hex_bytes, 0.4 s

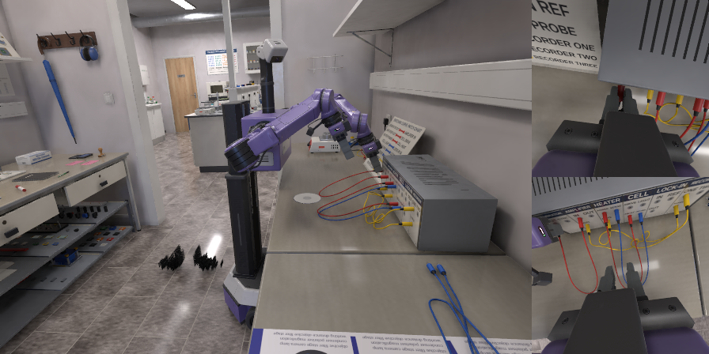R 279 263 1017, 42 90 -6, -14 0 -99, 23. L 445 372 1175, 40 92 -5, -14 1 -99, 11. Base. Camera 486, -2 31 95, 100 6 0

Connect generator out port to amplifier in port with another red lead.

800800800800800800C0182F80481F800800800FFF800800800
